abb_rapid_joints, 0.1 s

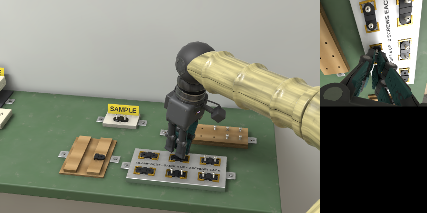R joints 103 28 73 87 -73 -72 -24, 839 -28 846, 3 17 -99, -98 21 1, 7. Torso joints 496. Camera -6 -358 1533, 77 34 -54, 41 -91 0
MoveAbsJ [103.5,28.3,73.2,86.5,-73.0,-71.9,-23.6], vmax, fine, tool0;
g_MoveTo 7.1;
Set_torso [496.2];

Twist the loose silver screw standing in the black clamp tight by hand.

MoveAbsJ [105.6,28.1,70.2,88.1,-75.6,-68.7,1.7], vmax, fine, tool0;
g_MoveTo 7.2;
